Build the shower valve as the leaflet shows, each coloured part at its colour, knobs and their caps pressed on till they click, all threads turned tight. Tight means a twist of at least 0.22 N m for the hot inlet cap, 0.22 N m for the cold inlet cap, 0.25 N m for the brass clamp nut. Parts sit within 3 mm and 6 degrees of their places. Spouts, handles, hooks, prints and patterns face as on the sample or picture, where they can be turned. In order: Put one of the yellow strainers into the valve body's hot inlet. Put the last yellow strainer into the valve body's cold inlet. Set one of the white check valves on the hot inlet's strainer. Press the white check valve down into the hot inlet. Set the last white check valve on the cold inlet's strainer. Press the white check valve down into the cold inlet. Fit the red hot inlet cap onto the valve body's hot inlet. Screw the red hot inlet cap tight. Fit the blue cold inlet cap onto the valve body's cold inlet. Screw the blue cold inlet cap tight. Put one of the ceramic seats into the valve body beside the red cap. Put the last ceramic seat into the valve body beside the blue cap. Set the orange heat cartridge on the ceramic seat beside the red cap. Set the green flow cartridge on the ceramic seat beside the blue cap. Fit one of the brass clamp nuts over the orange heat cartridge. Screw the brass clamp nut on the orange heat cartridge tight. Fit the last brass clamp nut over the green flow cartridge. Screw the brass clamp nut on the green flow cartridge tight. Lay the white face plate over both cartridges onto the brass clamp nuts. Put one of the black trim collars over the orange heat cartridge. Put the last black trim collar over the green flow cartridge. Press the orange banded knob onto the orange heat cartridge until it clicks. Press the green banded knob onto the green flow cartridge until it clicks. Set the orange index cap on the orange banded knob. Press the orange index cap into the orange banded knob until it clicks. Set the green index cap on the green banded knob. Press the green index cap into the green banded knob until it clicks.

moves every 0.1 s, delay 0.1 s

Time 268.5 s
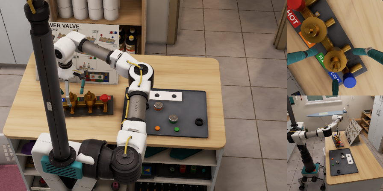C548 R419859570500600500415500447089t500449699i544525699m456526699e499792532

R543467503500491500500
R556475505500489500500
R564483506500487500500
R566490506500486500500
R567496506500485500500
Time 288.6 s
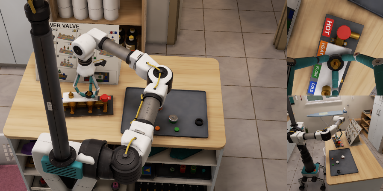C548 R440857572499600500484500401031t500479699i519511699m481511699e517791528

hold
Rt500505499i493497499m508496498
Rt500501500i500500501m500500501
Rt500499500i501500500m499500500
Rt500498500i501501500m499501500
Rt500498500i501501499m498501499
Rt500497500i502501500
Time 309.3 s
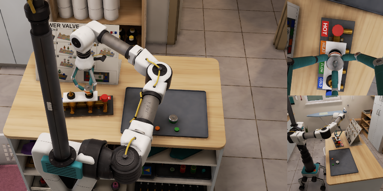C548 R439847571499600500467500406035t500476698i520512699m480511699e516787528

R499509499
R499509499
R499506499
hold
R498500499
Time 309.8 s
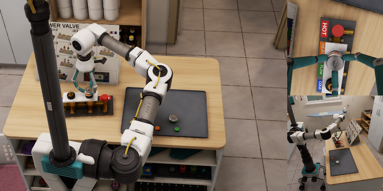C548 R439851571500600500467500406035t500476698i520512699m479511699e517789528

hold
Rm514493496
hold
Rt500521493i471484489m530485488
Rt500538484i451473474m549473473
Rt500549476i439466460m561466459
R499500499i439465459m561465458
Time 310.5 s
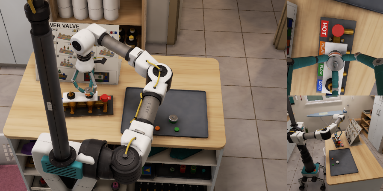C548 R439851571500600500467500406033t500478697i520512699m480512699e517789528

R498502498t500546478m562465458
R498505498t500545479
R498508498i439464459
R498512498
R498514498
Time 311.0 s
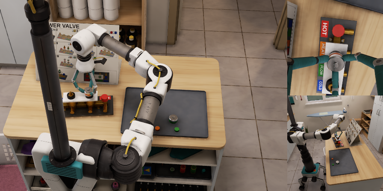C548 R439851572499600500467500406032t500479696i520513698m480512698e517789528

R499514499500500499500
R498514499t500547478i440465461m560465460
hold
R499511499
R499506500
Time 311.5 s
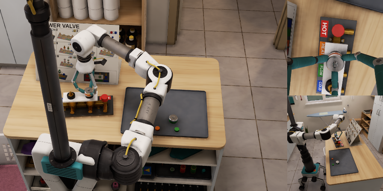C548 R439852571499600501467500406032t500478696i520511697m481510698e516790528

R499503500
hold
hold
hold
R499500499
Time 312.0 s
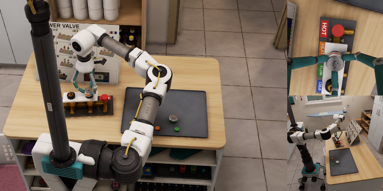C548 R439852571500600500467500406032t500478696i520511698m481510698e516789528

R499497499
hold
R499497499
hold
hold
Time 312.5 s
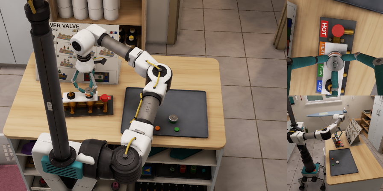C548 R439852571500600500467500406032t500478696i520511698m480510698e516789528

Rt500526491i467481485m534481485
Rt500499500i500500501m500500501
Ri501500500m499500500
Rt500499500i501500500m499500500
Rt500499499i501500499m499500499
Rt500498499i501501499m499501499
Rt500497500i502501500m498501500
Rt500498501m498501500
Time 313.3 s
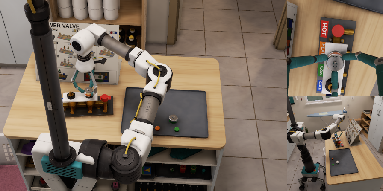C548 R439851571500600500467500406040t500474696i523513698m477512698e517789528

Rt500498502i504502501m496503501
Rt500498502i504502501
R499496499t500497502i503502501m497503501
R500489499t500497501
R508480497i501501500
R521472494
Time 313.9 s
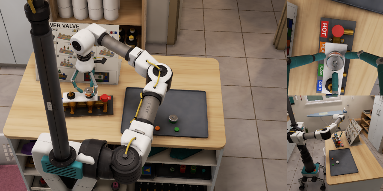C548 R439850571500600500467500406050t500469699i527516699m472516700e517788528

R538473489
R554479486
R564490483
R568497482
R568504482e556506464
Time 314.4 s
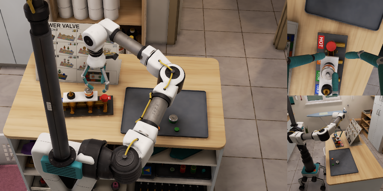C548 R456841568500600501467500406052t500468699i528516699m472516700e530785522

R568508482e553508462
R568511482e549508460
R567513482
R567515482
R566518482
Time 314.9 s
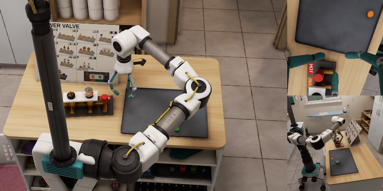C548 R485845562500600501467500406052t500468699i528516699m472516700e553788507

R566519483
R566521483
R565522483
R565524483
R562526484
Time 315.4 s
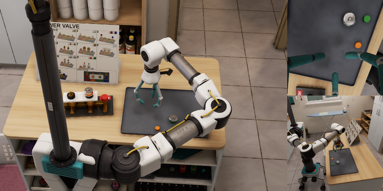C548 R513853556499600500467500406052t500468699i528516699m472516700e569794488

R557527485
R547526487
R532524491
R517518495
R506510498
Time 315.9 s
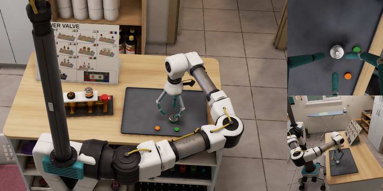C548 R536864551499600500467500406052t500468699i528516699m472516700e577799472

R501503499
hold
hold
hold
R498508499
R498516499
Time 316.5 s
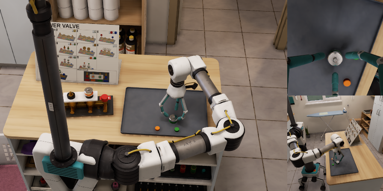C548 R538867550500600500467500406052t500468699i528516699m472516700e578800471

R499520499
R499516499e501503498
R499510499
hold
hold
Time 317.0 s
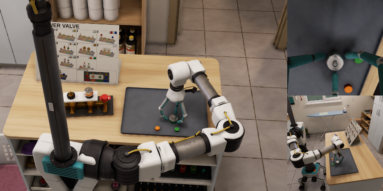C548 R538874550500600500467500406052t500468699i528516699m472516700e578802471

hold
Rt500502501i498499500m503498500
Rt500504501i496498500m504497500
Rt500504500i496498500m504497500
Rt500506500i496498500m505498500
Rt500506500i496498500m505498500
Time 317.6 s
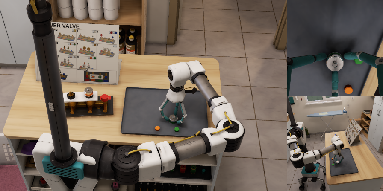C548 R538874550500600500467500406044t500471700i525514699m476514700e578802471

Rt500505500i496498500m505498500
Rt500501500i496498500m500499500
Rt500504499i496497499m505497499
Rt500509497i491495497m510494496
Rt500511496i489493496m514492495
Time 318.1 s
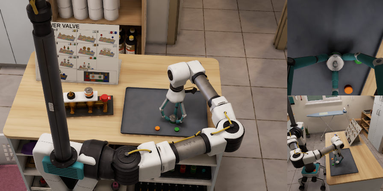C548 R538874550500600500467500406037t500476700i522513700m478513700e578802471

R499497499t500508498i491495497m511493497
R499492499m510493497
R497486500i490494497
R490476501
R480469503
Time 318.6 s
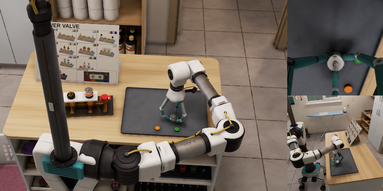C548 R538873550500600500467500406035t500477699i521512699m480512699e578801471

R464464506
R449463509
R438467511
R433469512e478486543
R431473512e475486544
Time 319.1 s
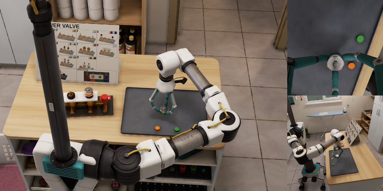C548 R523860553500600500467500406035t500477699i521512699m479512699e574797480

R431475512e471485545
R430477512
R430479513
R429480513
R429481512
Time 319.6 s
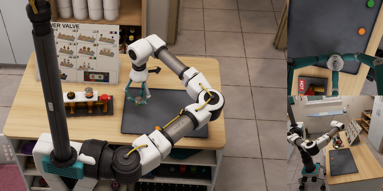C548 R495850557500600500467500406035t500477699i521512699m479512699e560791500

R429482513
R428483513
R428485513
R428486512
R428488512
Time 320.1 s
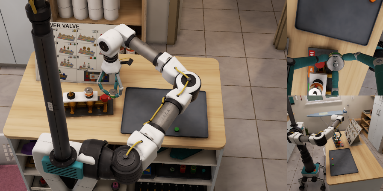C548 R466843562500600500467500406035t500477699i521512699m479512699e539786517

R428489512
R427492513
R428496513
R431502512
R439508511
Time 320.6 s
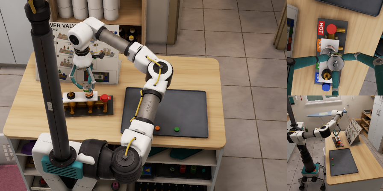C548 R436839567500600500467500406035t500477699i521512699m479512699e513782528

R456515507
R474518504i490495497m511495497
R489514501
hold
R499501499
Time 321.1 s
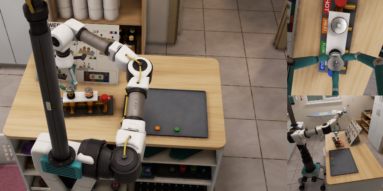C548 R419845570500600500467500406035t500477699i521513699m480513699e498784531

hold
hold
R499501499
R499503500
R498505500i489496497m510493497
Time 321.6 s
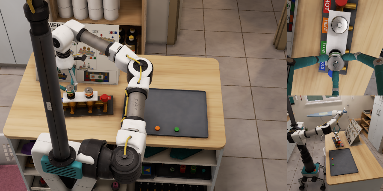C548 R419845570500600500467500406035t500477699i521513699m480513699e498785532

R499506500
R498507499
R499508499
R499509499
R499508499i490494497m512494497
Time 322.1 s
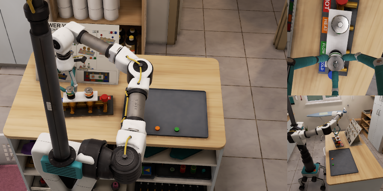C548 R418848570500600500467500406035t500477699i521513699m479512700e498786532

R499506499
Ri489493496m513494496
hold
Rm512493496
Ri489494497
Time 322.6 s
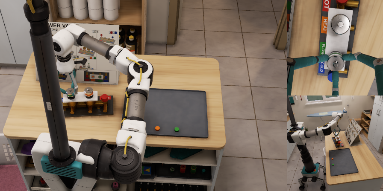C548 R418851570500600500467500406035t500477699i521512699m480513699e499788532

hold
Rt500518495i476487492m525486491
Rt500532488i460478481m541477480
Rt500541482i449472471m552470470
Rm552470469
R498502499i449470470
R498505498t500538484
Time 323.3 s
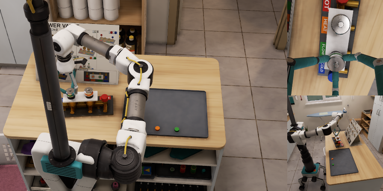C548 R419851570500600500467500406032t500480698i520513699m480513699e499788532

R498508498
R499511498t500543481i444468465m557467464
R499513499t500548476i439466459m561465458
R499515499m562464458
Rt500549475i440465461m560464459
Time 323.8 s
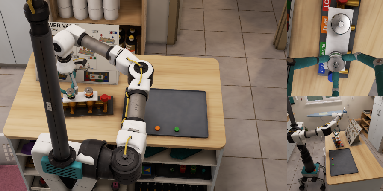C548 R418852570499600501467500406032t500480698i520512698m481512698e499788532

R499514499
R499510499
R499505499
R499502499
hold
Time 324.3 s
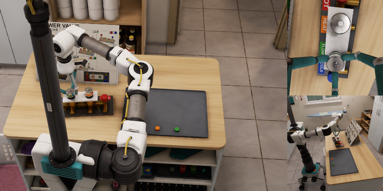C548 R418852570499600500467500406032t500478696i520510697m481511698e498789532

hold
hold
R499500499
R499497499
hold
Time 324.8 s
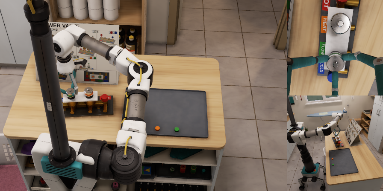C548 R418852570500600500467500406032t500478696i521511697m481511698e498788532

R499497499
hold
hold
Rt500527491i466481486m534481485
Rt500499500i500500501m500500501
Ri501500500m499500500
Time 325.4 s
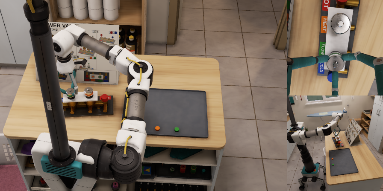C548 R418852570500600500467500406032t500478697i521511698m481511698e499788532

Rt500499500m499500500
Rt500499499i501500499m499500499
Rt500498499i501501499m499500499
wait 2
R499496499t500501500
R499489499
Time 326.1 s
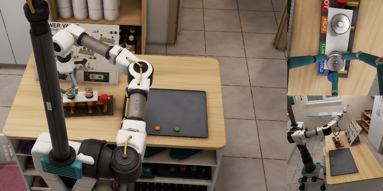C548 R418851570500600500467500406040t500474696i524513698m477513698e499788532

R504479497
R513469494
R529468489t500498502i502501501m497502501
R545475483t500496502i503502501
R557487479t500496502i503502501m497502501
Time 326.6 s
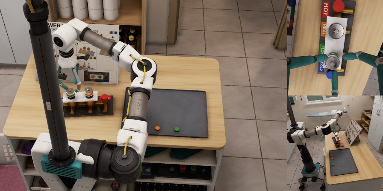C548 R424842568500600500467500406042t500473697i525513698m476513699e502784531

R564497476t500497502i502502501m498502501
R565505475t500498501e564506476
R565510475e563507472
R564513476t500499500
R563515476
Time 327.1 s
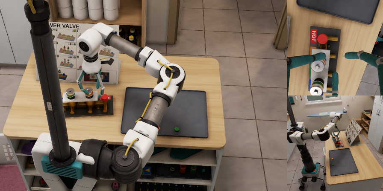C548 R451842560500600501467501406049t500469699i527516699m473516700e528784523

R563517476
R562519476
R562521477
R562522477
R561523477
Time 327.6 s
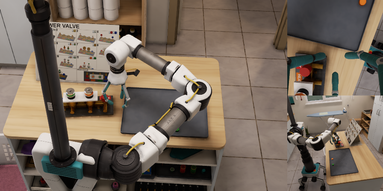C548 R478850551500600501467500406050t500469699i527516699m473516700e552790508

R561524477
R560525477
R560527477
R557528478
R552530480
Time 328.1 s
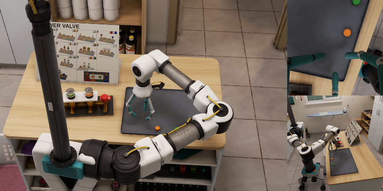C548 R504861543500600500467500406050t500469699i527516699m473516700e570797487

R542528484e518509458
R529525488
R515518494
R506510497
hold
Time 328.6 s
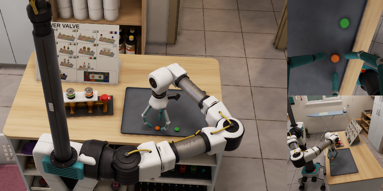C548 R519872538500600500467500406050t500469699i527516699m473516700e578801472

hold
hold
R498500499t500502500i498499500m503498500
R498503500t500504500i496498500m505497500
R498506500t500504500
R499509500t500504500i496498500m504498500
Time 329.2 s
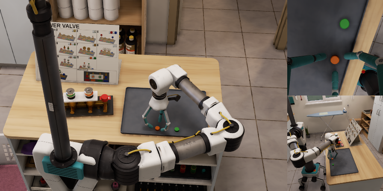C548 R519873538500600500467500406043t500472699i525514699m477514700e578801471

R499510499t500501500i499499500m502499499
R499509499t500513496i483490495m518490494
R499506499t500502500i499499500m500499500
Rt500511497i487492496m512493496
Rt500495502i508505503m490505503
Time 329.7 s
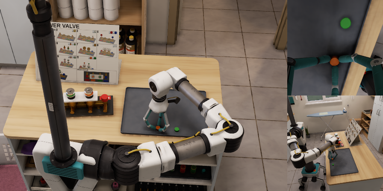C548 R519877538500600500467500406024t500480698i516509698m486508698e578803471

Ri506504502m493504502
Rt500493503i508505503m491506503
Rt500498501i502501501m497502501
Rt500505500i496498500m504498500
hold
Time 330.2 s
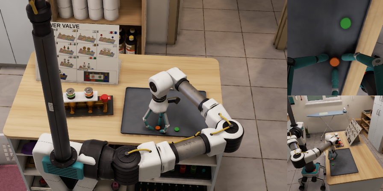C548 R519877538500600500467500406035t500476700i520512700m479512700e578803471

Rt500506500i495497500
Rt500505500i496497500m504498500
Rt500505500i496497500m504498500
Rt500505500i495497500m504498500
Rt500501500i499499500m500499500
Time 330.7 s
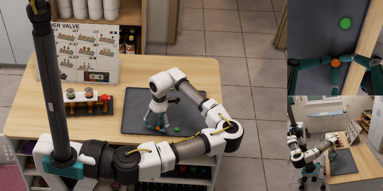C548 R519877538500600500467500406020t500485700i515509700m486508700e578803471

Rt500504498i493496498m505496498
Rt500508496i488493495m511493495
Rt500511496i485491494m515492494
R497496500
R496491500i486492495m514493495
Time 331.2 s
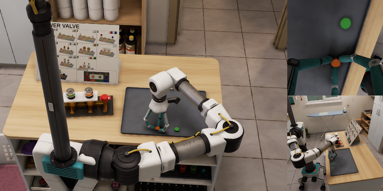C548 R519877538500600500467500406017t500487699i514508699m487507699e578803471

R490484503
R480479508
R467474515
R454470521
R445467524e475486550
